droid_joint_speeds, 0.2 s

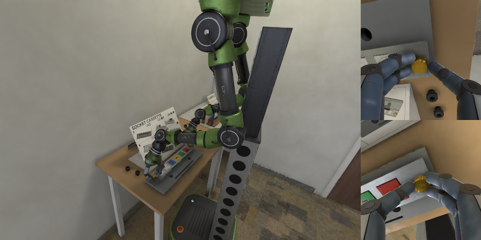R joints -31 -34 104 28 -40 134, 220 -101 867, -3 -3 -100, -50 -86 4, 15, tips 0 -17 144, 12 15 146, -12 14 146. L joints -3 -27 101 -40 -63 -98, 291 270 868, -1 -3 -100, 43 90 -3, 20, tips 0 19 144, 12 -17 146, -12 -19 146. Torso joints 834. Base. Camera -80 851 1568, 34 -82 -46, -91 -41 6

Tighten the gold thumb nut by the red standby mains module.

[0.35, 0.09, -0.03, 0.72, -0.72, -1.62, 0.89, 0.000, -0.051, 0.019, 0.000, 0.043, 0.011, 0.000, 0.046, 0.013, -0.05, 0.19, -0.12, 0.07, -0.89, 1.01, 0.83, 0.000, 0.000, 0.000, 0.000, 0.000, 0.000, 0.000, 0.000, 0.000, 0.000, 0.000, 0.000, 0.00]
